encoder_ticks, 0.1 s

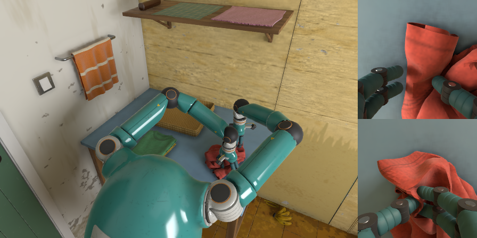R joints 135 56 -103 88 -68 75 24, 569 -125 856, 0 1 -100, -86 -51 -1, 0, tips 0 -6 142, 12 7 144, -12 6 144. L joints 145 18 -108 88 -67 60 162, 437 -131 802, 8 0 -100, 31 95 2, 35, tips 0 27 145, 12 -25 147, -12 -25 147. Torso joints 348. Base. Camera -355 -358 1718, 68 42 -60, 50 -87 -4
3581,2683,873,3050,1269,2896,2324,0,0,-6,142,12,7,144,-12,6,144,3694,2253,822,3045,1291,2735,3890,35,0,27,145,12,-25,147,-12,-25,147,348,0,0,2048

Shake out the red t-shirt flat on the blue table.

3581,2683,873,3050,1270,2896,2323,0,0,19,127,12,-13,134,-12,-13,134,3693,2253,822,3046,1290,2734,3888,26,0,25,145,12,-23,147,-12,-23,147,348,0,0,2048
